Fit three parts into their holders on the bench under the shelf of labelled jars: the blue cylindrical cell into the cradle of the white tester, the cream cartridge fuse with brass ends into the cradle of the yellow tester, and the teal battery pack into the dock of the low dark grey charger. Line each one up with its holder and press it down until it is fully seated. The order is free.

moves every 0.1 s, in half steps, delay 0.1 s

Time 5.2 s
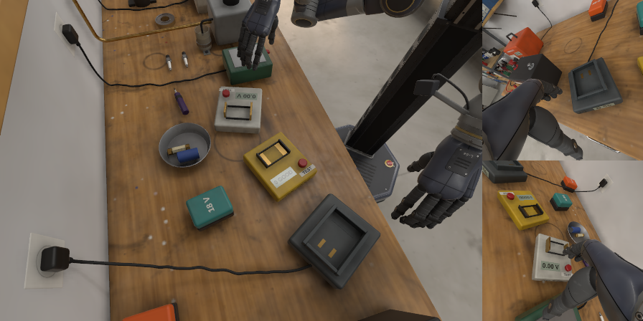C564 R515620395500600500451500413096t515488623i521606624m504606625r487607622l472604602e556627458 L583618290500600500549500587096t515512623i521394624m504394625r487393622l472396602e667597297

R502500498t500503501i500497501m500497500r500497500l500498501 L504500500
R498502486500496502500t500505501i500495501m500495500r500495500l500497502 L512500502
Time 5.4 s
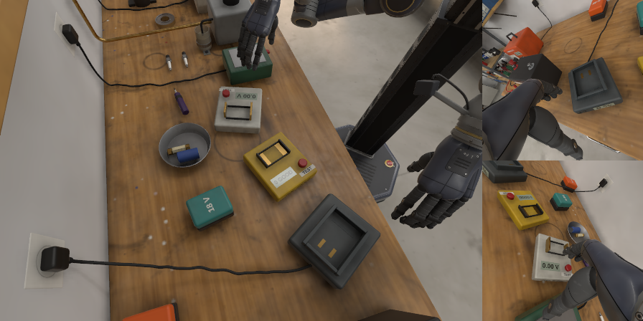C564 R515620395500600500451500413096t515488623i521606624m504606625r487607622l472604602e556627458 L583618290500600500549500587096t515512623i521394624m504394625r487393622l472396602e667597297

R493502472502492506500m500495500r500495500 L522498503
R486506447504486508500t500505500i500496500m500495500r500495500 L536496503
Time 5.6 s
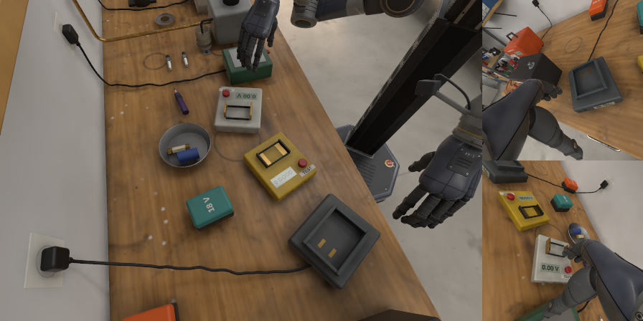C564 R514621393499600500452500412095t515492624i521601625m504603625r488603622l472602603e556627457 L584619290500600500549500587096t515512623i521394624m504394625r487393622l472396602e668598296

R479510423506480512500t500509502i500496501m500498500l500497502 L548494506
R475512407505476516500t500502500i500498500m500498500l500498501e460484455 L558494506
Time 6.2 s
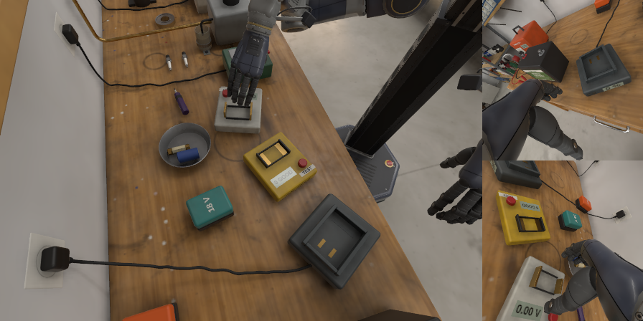C564 R504625363483598504478501402088t515496624i521598625m504599625r488599622l472599605e544622442 L602617292500600500549500587096t515512623i521394624m504394625r487393622l472396602e680601292

R470506395501472520500e472480433 L556494508e554476488
R470504395499470520500e474478429 L542496505e544480496
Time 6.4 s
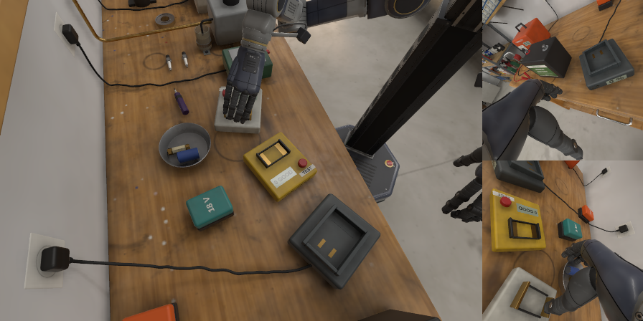C564 R500627351475597503489500401088t515496624i521598625m504599625r488599622l472599605e540620435 L608617292500600500549500587096t515512623i521394624m504394625r487393622l472396602e687599291

R468502395497470520500e480476427 L528496503e526484495
R468504395497472520500 L514498502e512492498
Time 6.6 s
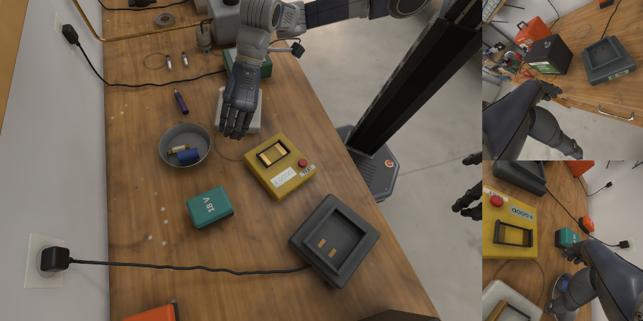C564 R496627340469595500500500400088t515496624i521598625m504598625r488599622l472599605e538617427 L612616293500600500549500587096t515512623i521394624m504394625r487393622l472396602e692597290

R468508395497472520500 L506500502e502496500
R469512397495472520500
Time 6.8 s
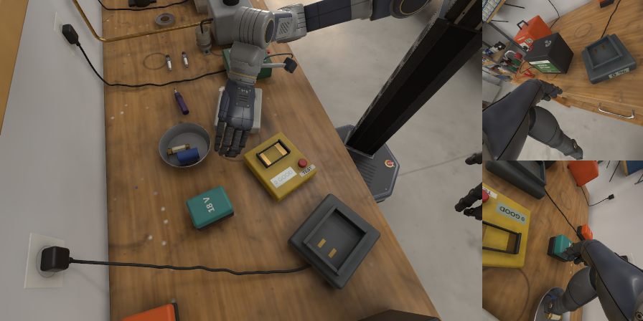C564 R492628327462593496511500401088t515496624i521598625m504598625r488599622l472599605e536614419 L613616293500600500549500587096t515512623i521394624m504394625r487393622l472396602e694596290

R469514399493472520500
R471518405493472518500
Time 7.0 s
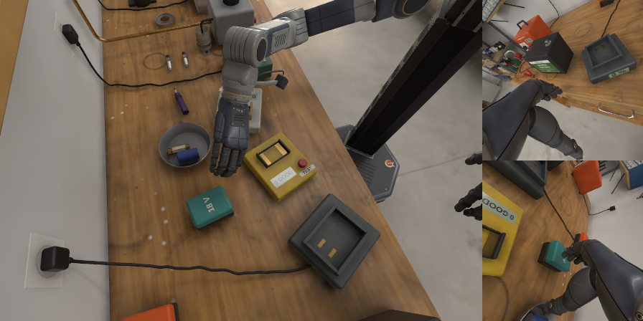C564 R488629316457590490522500402088t515496624i521598625m504598625r488599622l472599605e535612410 L613616293500600500549500587096t515512623i521394624m504394625r487393622l472396602e694596290

R473520413495476518500
R477520425495480516500
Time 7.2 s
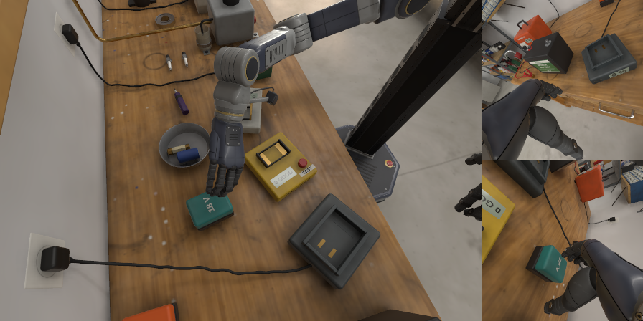C564 R485632305453587484532500405088t515496624i521598625m504598625r488599622l472599605e536610401 L613616293500600500549500587096t515512623i521394624m504394625r487393622l472396602e694596290

R480520439494482512500
R485514457494488508500
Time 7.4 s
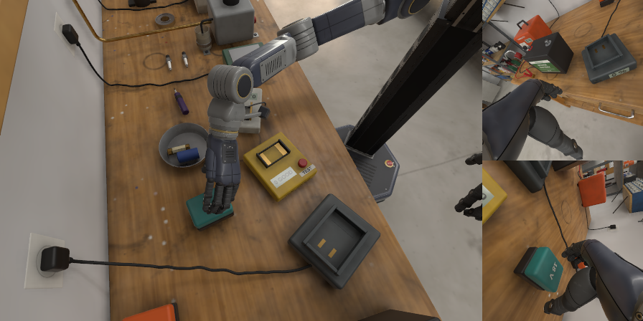C564 R482634297450584480539501408088t515496624i521598625m504598625r488599622l472599605e538608392 L613616293500600500549500587096t515512623i521394624m504394625r487393622l472396602e694596290

R493508476496492506500
R498502490
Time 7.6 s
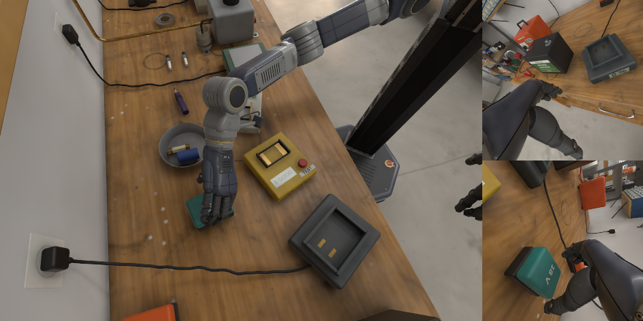C564 R480636292449582476542500409088t515496624i521598625m504598625r488599622l472599605e540606387 L613616293500600500549500587096t515512623i521394624m504394625r487393622l472396602e694596290

hold
hold
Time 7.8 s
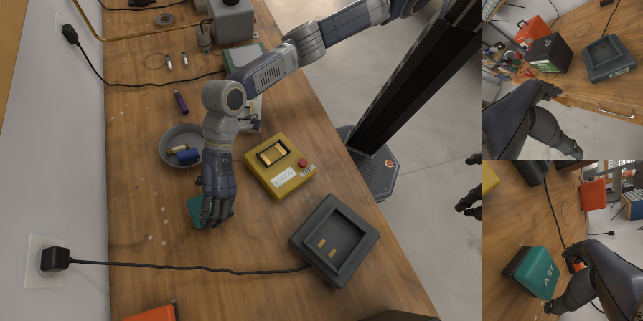C564 R480636291448582475543500410088t515496624i521598625m504598625r488599622l472599605e540606385 L613616293500600500549500587096t515512623i521394624m504394625r487393622l472396602e694596290

hold
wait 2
R506498502
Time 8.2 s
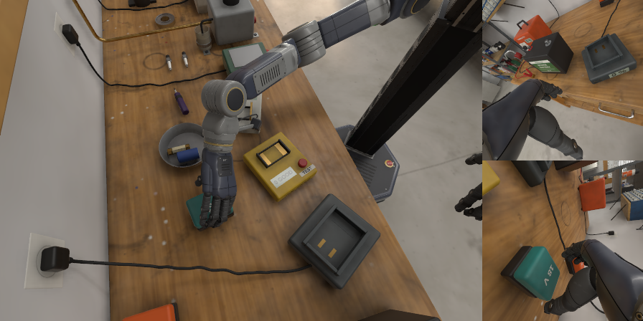C564 R479636291448582475543500410088t515496624i521598625m504598625r488599622l472599605e540606385 L613616293500600500549500587096t515512623i521394624m504394625r487393622l472396602e694596290

R508496504 L504498502
hold
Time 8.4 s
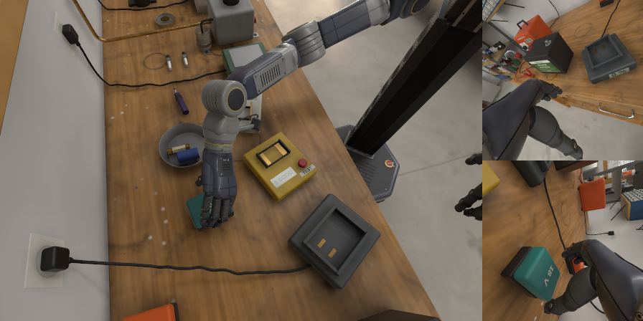C564 R480636291448582475543500410088t515496624i521598625m504598625r488599622l472599605e540606385 L613616293500600500549500587096t515512623i521394624m504394625r487393622l472396602e694596290

hold
hold
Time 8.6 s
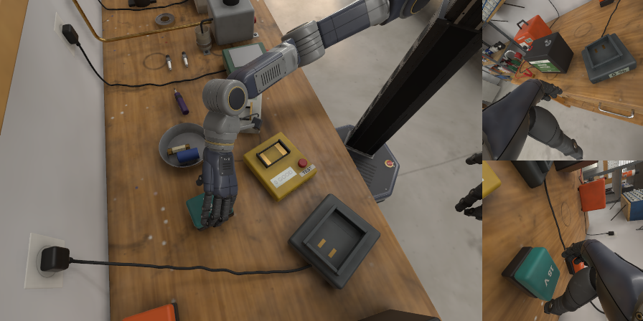C564 R480636292448582475543500410088t515496624i521598625m504598625r488599622l472599605e540606386 L613616293500600500549500587096t515512623i521394624m504394625r487393622l472396602e694596290

R502508500
R502518500
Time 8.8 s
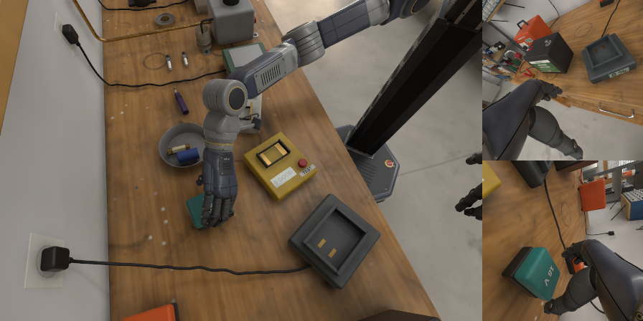C564 R480636292448582475543500410088t515496624i521598625m504598625r488599622l472599605e540606386 L613616293500600500549500587096t515512623i521394624m504394625r487393622l472396602e694596290

R502530502
R502536502
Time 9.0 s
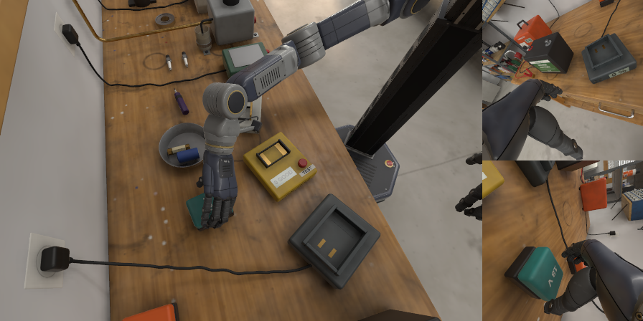C564 R480639291448582475543500410088t515496624i521598625m504598625r488599622l472599605e540607385 L613616293500600500549500587096t515512623i521394624m504394625r487393622l472396602e694596290

R502534502
R504526500
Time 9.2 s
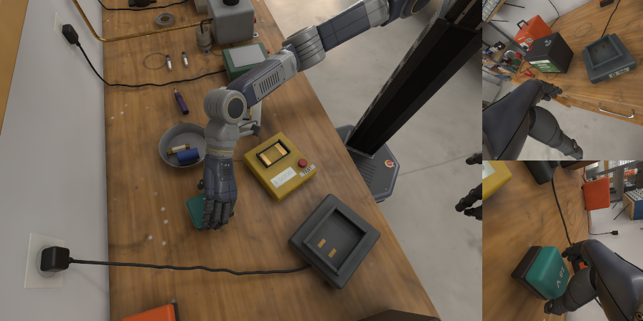C564 R480644292448582475543500410088t515496624i521598625m504598625r488599622l472599605e541609385 L613616293500600500549500587096t515512623i521394624m504394625r487393622l472396602e694596290

R504518502
R504510502
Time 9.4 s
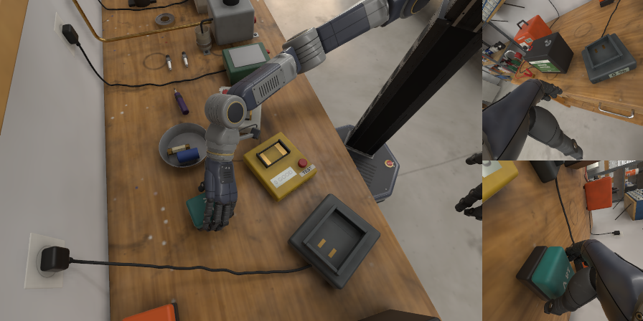C564 R480646291448582475543500410088t515496624i521598625m504598625r488599622l472599605e541610385 L613616293500600500549500587096t515512623i521394624m504394625r487393622l472396602e694596290

hold
hold
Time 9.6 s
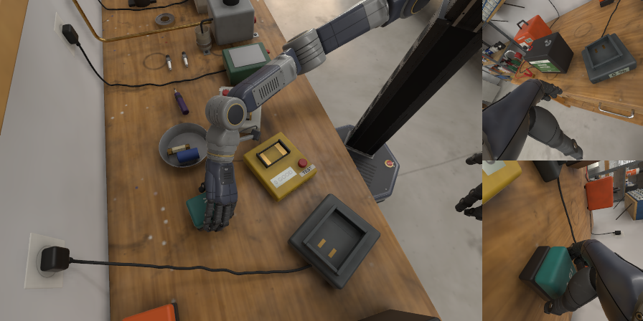C564 R480647291448582475543500410088t515496624i521598625m504598625r488599622l472599605e542611385 L613616293500600500549500587096t515512623i521394624m504394625r487393622l472396602e694596290

hold
Rt500506500i500495500m500495500r500495500l500498501
hold
Ri500495500m500495500r500495500
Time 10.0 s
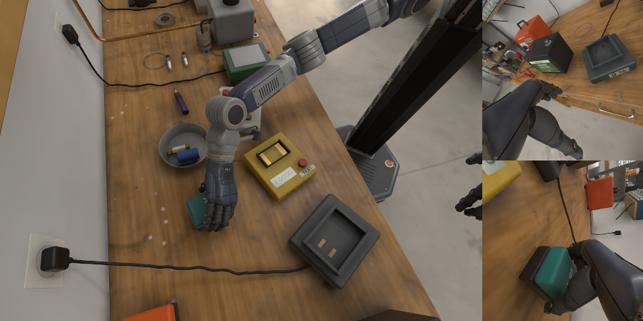C564 R480647291448582475543500410085t515497624i521597625m504597625r488598622l472599605e542611385 L613616293500600500549500587096t515512623i521394624m504394625r487393622l472396602e694596290

Rt500505500i500495500m500495500r500495500l501497501
Rt500505500i500495500m500495500r500495500
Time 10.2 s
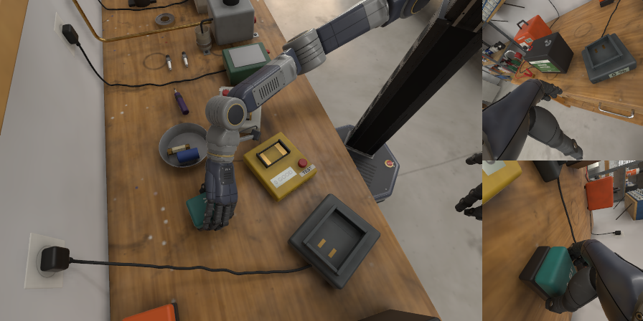C564 R480647291448582475543500410077t515501624i521593625m504594625r488594622l472597606e542611385 L613616293500600500549500587096t515512623i521394624m504394625r487393622l472396602e694596290

Rt500505500i500495500m500495500r500495500
Rt499500500i500495500m500495500r500495500l500495502
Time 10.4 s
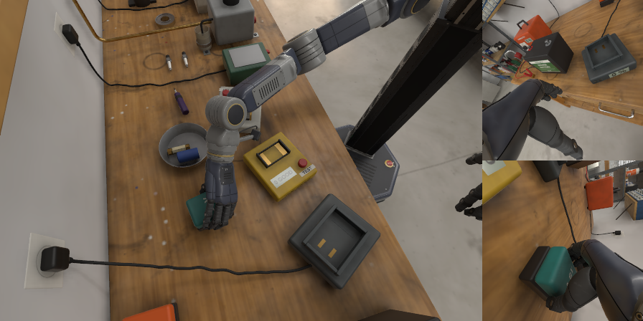C564 R480647291448582475543500410071t515504624i521590625m504590625r488591622l473595607e542611385 L613616293500600500549500587096t515512623i521394624m504394625r487393622l472396602e694596290

Rt500501500i500499500m499500500r500494500l500491502
Rt500515500i500494500m500497500r500499500
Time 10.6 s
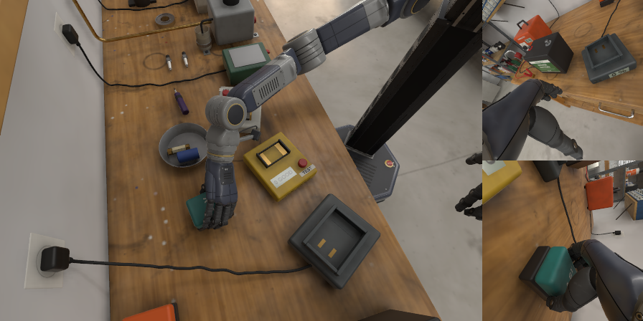C564 R480647291448582475543500410070t515504624i521588625m504589625r488589622l473594607e542611385 L613616293500600500549500587096t515512623i521394624m504394625r487393622l472396602e694596290

R502498504t502530497i500487500m500494499r500498500
Rt502540494i500481499m501490499r500496500
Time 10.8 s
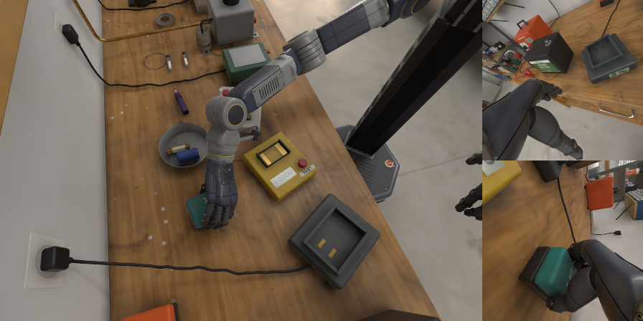C564 R480647291448582475543500410069t515504624i521588625m504588625r488587622l473586609e542611385 L613616293500600500549500587096t515512623i521394624m504394625r487393622l472396602e694596290

Rm500490499
R504492500t502538493i499479498m500488498l500499500
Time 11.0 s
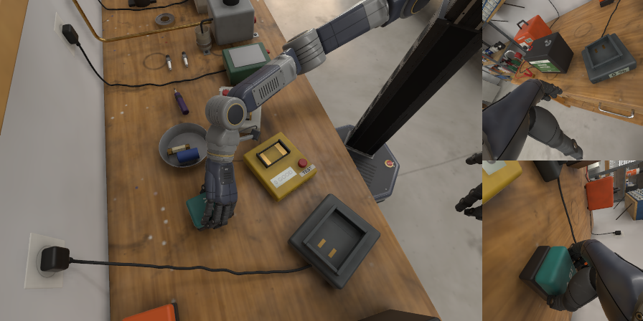C564 R480647292448582475543500410067t515507624i521588625m504588625r488589622l473585609e542611385 L613616293500600500549500587096t515512623i521394624m504394625r487393622l472396602e694596290

R506484500e496486500
R514464498l500499500
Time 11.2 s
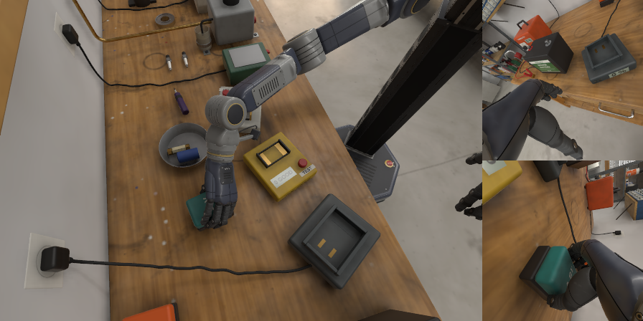C564 R480647292448582475543500410066t515507625i521588625m504588625r488589622l473585609e542611385 L613616293500600500549500587096t515512623i521394624m504394625r487393622l472396602e694596290

R528440497498498500500
R550424492500494500500
